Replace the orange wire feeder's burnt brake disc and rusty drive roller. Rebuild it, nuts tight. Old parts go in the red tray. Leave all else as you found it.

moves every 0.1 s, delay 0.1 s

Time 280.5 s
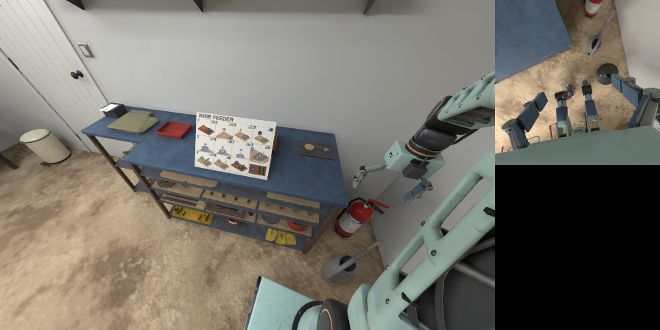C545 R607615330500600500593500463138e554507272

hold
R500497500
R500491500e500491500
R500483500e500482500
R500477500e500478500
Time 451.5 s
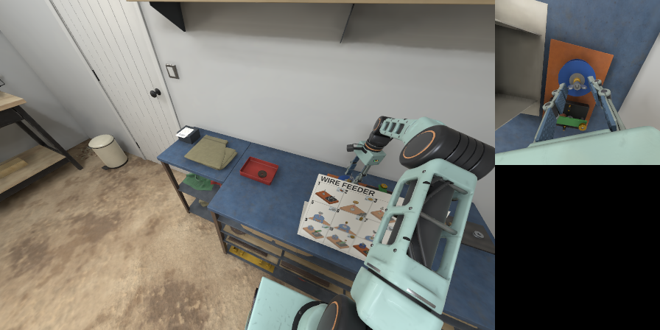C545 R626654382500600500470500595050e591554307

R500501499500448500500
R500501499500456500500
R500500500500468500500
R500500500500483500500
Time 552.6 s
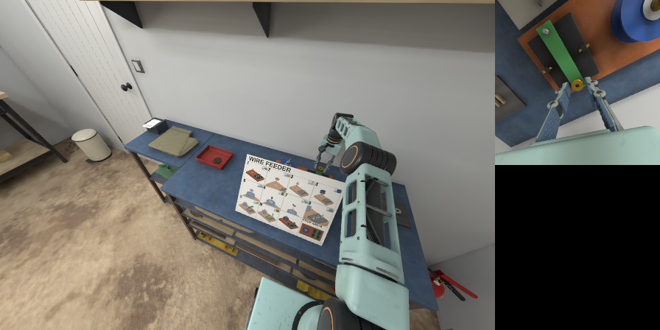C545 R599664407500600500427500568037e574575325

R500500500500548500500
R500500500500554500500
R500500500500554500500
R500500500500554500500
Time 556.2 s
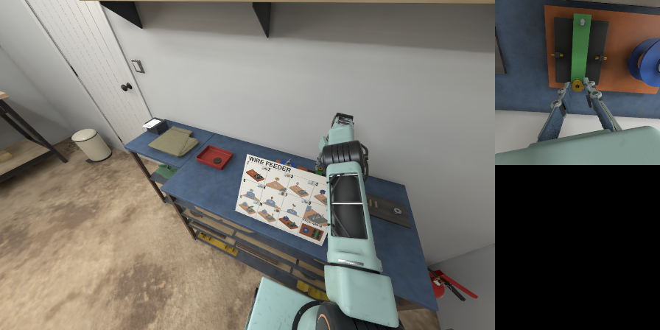C545 R599664407500600500400500508026e562576329

hold
R499500501500498500500
R499500501500490500500
R499500501500480500500
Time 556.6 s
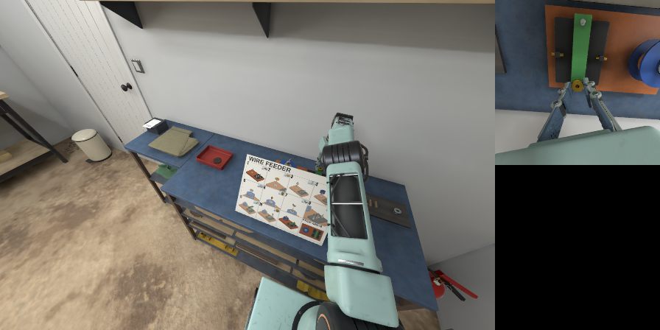C545 R599664407500600500400500502026e562576330

R499500501500465500500e500502501
R499499501500452500500
R499499501500445500500
R500499501500445500500
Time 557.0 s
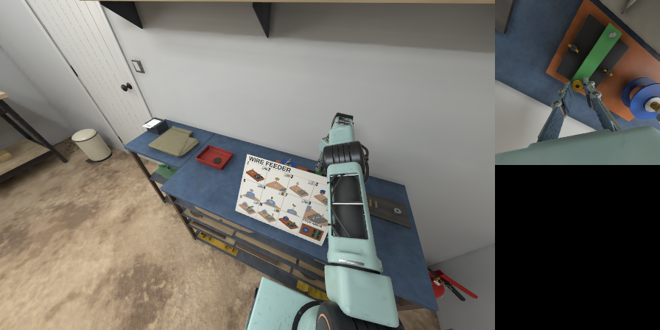C545 R599664407500600500414500450026e562577329

R500499501500445500500
R500499501500445500500
R500499501500445500500
R500499501500443500500
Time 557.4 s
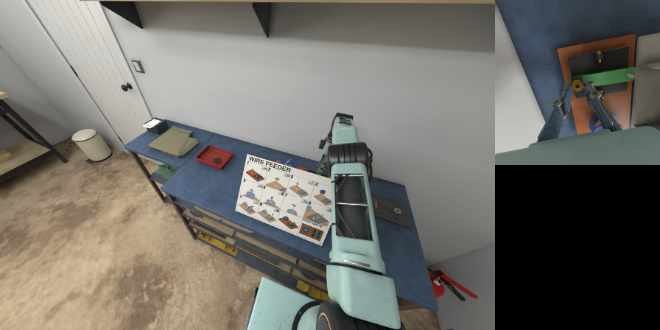C545 R599664407500600500490500401026e564576329

R500499501500445500500
R500499501500444500500
R500499501500444500500
R500499501501444500500
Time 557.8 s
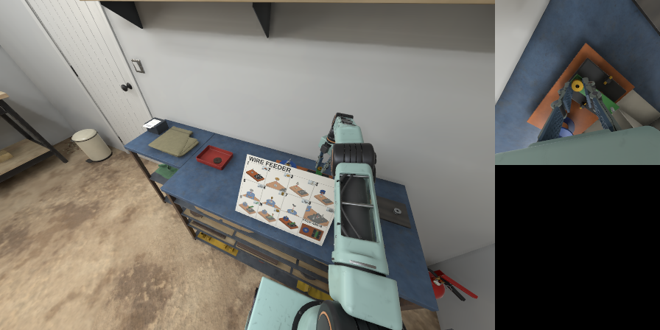C545 R599664407500600499558500419026e566576328

R500499501501444500500
R500499501500444499500
R500499501500444500500
R500499501500445500500
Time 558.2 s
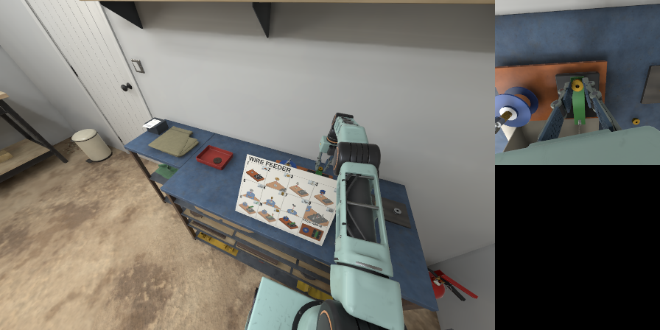C545 R599664407500600499600500500026e568575327

R500498501501445500500
R500498501501444500500
R500498501500444500500
R500498501500445500500
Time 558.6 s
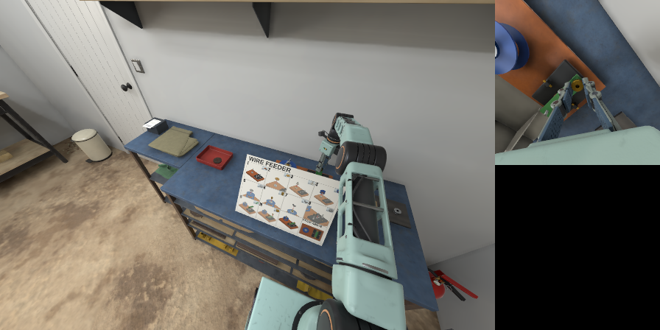C545 R599664407500600499574500567026e570574327

R500498501501445500500
R500498501501445500500
R500498501501445500500
R500498501501445500500
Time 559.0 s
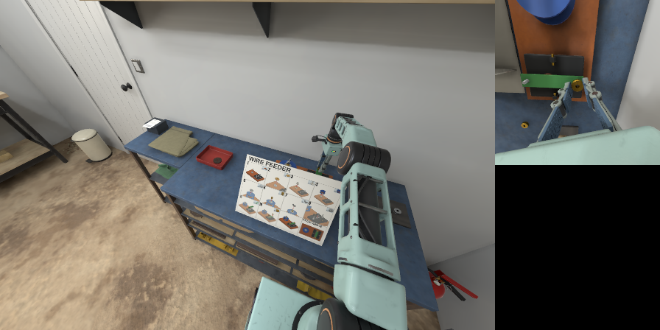C545 R599664407500600499490501599026e572575326

R500498501501445500500
R500498501501448500500
R500498501501459500500
R500500500500473500500
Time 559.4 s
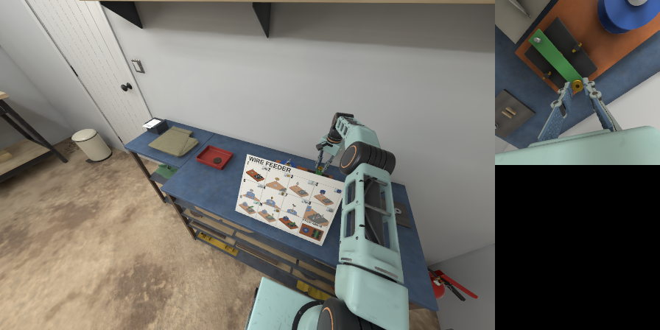C545 R598664407500600500425500566026e574575325

R501500500500486500500
hold
hold
hold
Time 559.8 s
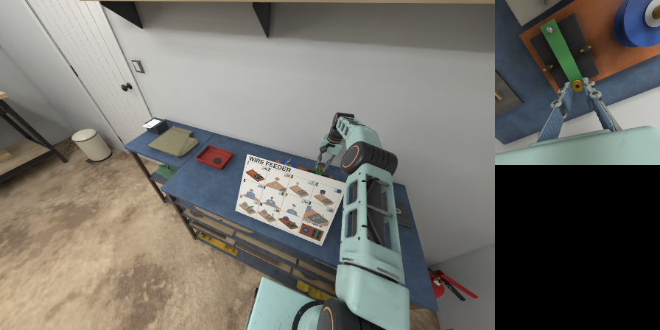C545 R599664407500600500417500556026e574575325

R500498500
R500496500
hold
hold
R500500500
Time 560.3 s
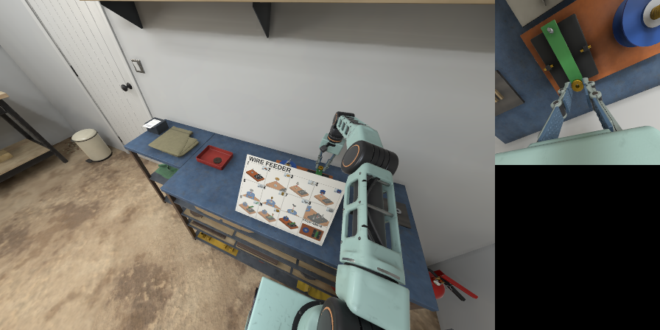C545 R599662407500600500417500556026e574574325

hold
R500499500
R500493500
R501486498500502500500
R506480490500509500500
R513480480500517500500e504464488
